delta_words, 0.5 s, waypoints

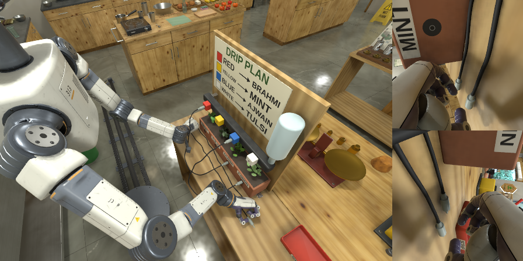R 190 851 197, 35 64 -68, 89 0 46, 12, tips 17 28 106, 18 67 108, 6 44 74, -10 40 66, -21 39 59. L -95 860 745, -36 64 68, -88 0 -47, 12, tips 18 -28 106, 17 -66 108, 6 -43 74, -10 -40 66, -22 -39 60. Base. Camera 885, -4 77 64, 100 5 0

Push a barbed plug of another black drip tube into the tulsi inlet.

R left 7 down 20 near 4 tipaway 0 open 1t500500500i500500500m500500500r500500499l500500500 L down 22 tipaway 0 open 1t500500500i500499500m500499500r500500500l500500499 B500500500
